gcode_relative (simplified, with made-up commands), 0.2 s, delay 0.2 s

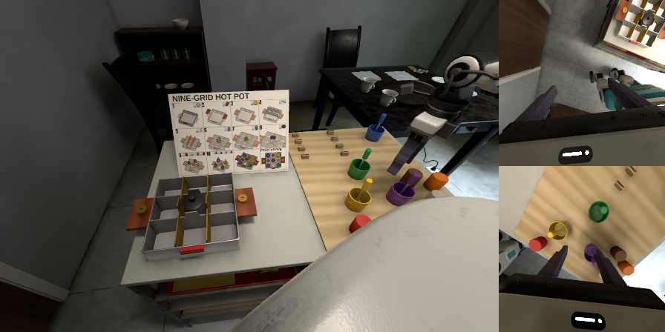R 232 -642 169, 0 1 -100, 1 -100 -1, 70. L 301 322 497, 0 0 -100, 0 -100 0, 128. Base. Head -34 45. Camera 137 -46 573, 59 -40 -70, -57 -82 0

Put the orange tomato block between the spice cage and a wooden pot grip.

T1 G91 G1 X-21.2 Y-40.8 Z-0.4 A0.0 B0.2 C-0.5 S70.7
